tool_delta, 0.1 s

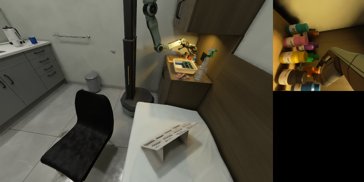R 822 444 1419, 53 69 -49, 79 -17 59, 7, tips 19 38 148, 21 74 150, 8 53 86, -14 48 76. Base. Camera 1375, 2 62 78, 100 -3 0

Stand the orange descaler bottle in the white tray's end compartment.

R499500499500500500493t501515496i502486496m500500497r500500497 B500500500
